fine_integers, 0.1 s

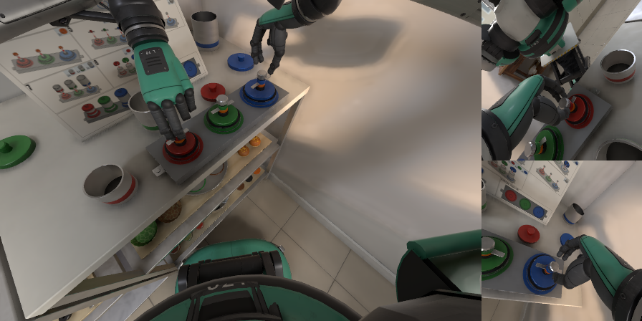R 587 -138 118, 6 3 -100, 90 43 7, 35, tips 15 22 124, 24 71 125, 7 72 125, -10 40 66, -22 39 59. L 419 84 93, -7 -3 -100, 96 26 -8, 20, tips 16 -30 124, 24 -66 125, 6 -65 125, -10 -43 56, -22 -42 51. Base. Camera 183 -12 350, 48 -10 -87, -14 -99 4
58750,-13840,11784,16515,26297,925,3486,1454,2161,12437,2417,7131,12538,678,7161,12484,-1000,4011,6588,-2161,3908,5934,41937,8379,9251,-18893,-24563,1065,2019,1571,-3008,12371,2368,-6578,12455,583,-6475,12455,-990,-4302,5584,-2163,-4167,5126,0,0,0

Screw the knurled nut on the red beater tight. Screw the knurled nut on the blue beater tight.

58764,-13842,11767,16516,26297,924,3520,1459,2171,12439,2463,7184,12537,681,7147,12483,-1004,4002,6589,-2144,3865,5893,41932,8411,9177,-18714,-24726,1096,2188,1574,-2961,12365,2339,-6640,12454,581,-6543,12444,-1002,-4333,5561,-2124,-4165,5127,5,-4,-1
